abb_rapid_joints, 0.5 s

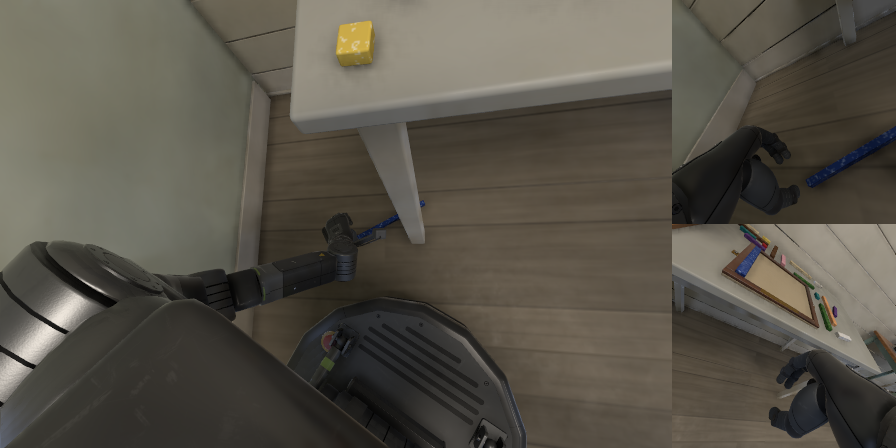R joints 74 104 -17 121 103 -73 17, 477 -398 800, 0 -1 -100, 99 17 0, 34, tips 15 23 124, 24 71 125, 7 71 125, -10 40 66, -21 40 59. L joints 16 25 -39 70 -35 -54 126, 328 321 105, 4 -2 -100, -54 -84 0, 38, tips 15 -20 124, 23 -73 126, 7 -73 125, -10 -40 66, -21 -39 60. Torso joints 7. Base. Head 35 52. Camera 292 42 983, 4 35 -93, 49 -82 -29
T_ROB_R: MoveAbsJ [74.3,104.0,-16.8,120.6,102.7,-72.7,17.4], vmax, fine, tool0;
T_ROB_R: g_MoveTo 33.7;
T_ROB_R: Set_thumb [15.3,22.5,124.1];
T_ROB_R: Set_index [24.2,70.9,125.3];
T_ROB_R: Set_middle [6.6,71.5,125.1];
T_ROB_R: Set_ring [-9.9,40.0,66.2];
T_ROB_R: Set_little [-21.3,39.6,59.1];
T_ROB_L: MoveAbsJ [15.7,25.2,-38.9,69.9,-34.9,-53.8,126.1], vmax, fine, tool0;
T_ROB_L: g_MoveTo 37.8;
T_ROB_L: Set_thumb [15.1,-20.2,124.5];
T_ROB_L: Set_index [23.3,-73.1,125.7];
T_ROB_L: Set_middle [6.7,-72.9,125.3];
T_ROB_L: Set_ring [-9.9,-39.9,66.3];
T_ROB_L: Set_little [-21.3,-38.9,59.6];
Set_torso [7.5];
Set_base [0.0,0.0,0.0];
Set_head [34.9,52.0];

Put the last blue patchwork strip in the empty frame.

T_ROB_R: MoveAbsJ [74.5,104.2,-16.8,120.6,102.9,-72.8,17.3], vmax, fine, tool0;
T_ROB_R: g_MoveTo 33.8;
T_ROB_R: Set_thumb [15.1,22.6,124.2];
T_ROB_R: Set_ring [-9.9,40.0,65.9];
T_ROB_R: Set_little [-21.9,39.7,58.5];
T_ROB_L: MoveAbsJ [21.0,19.8,-40.6,57.2,-38.9,-49.2,130.5], vmax, fine, tool0;
T_ROB_L: g_MoveTo 38.0;
T_ROB_L: Set_thumb [14.6,-19.9,124.4];
T_ROB_L: Set_ring [-10.0,-39.9,66.0];
T_ROB_L: Set_little [-20.8,-38.8,60.0];
Set_base [0.0,0.1,0.0];
